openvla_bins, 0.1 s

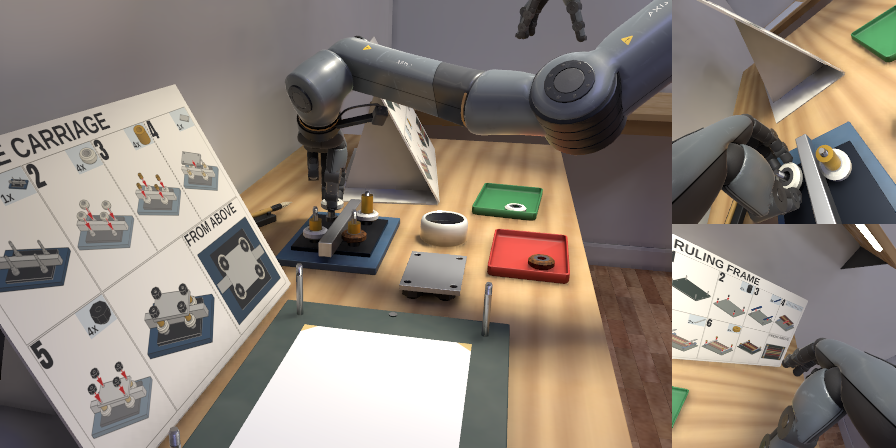R 411 -364 1321, 0 94 34, -74 -23 64, 96, tips 17 -13 122, 29 106 123, 6 107 125, -18 107 121. L -6 -42 1116, 0 94 33, -4 33 -94, 29, tips 17 -24 123, 26 -70 125, 6 -70 124, -13 -42 57. Camera 395, 0 -94 -34

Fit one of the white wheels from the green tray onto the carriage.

128 128 128 128 128 128 255 128 128 128 128 128 128 128 128 128 128 128 128 127 128 128 128 128 128 38 128 128 128 128 128 128 128 128 128 128 128 128
